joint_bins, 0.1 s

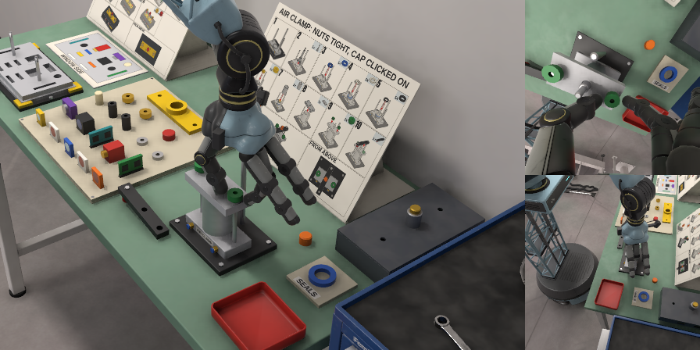R joints 23 31 -1 110 1 38 42, 624 -245 152, 0 0 -100, 41 -91 0, 33, tips 0 -29 176, 30 125 157, 0 27 178, -30 125 157. Torso joints 570. Base. Camera -7 -1116 981, 50 63 -60, 80 -60 4

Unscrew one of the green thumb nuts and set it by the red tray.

128 128 128 128 128 128 128 52 128 130 128 128 128 128 128 127 128 128 128 128 128 128 128 128
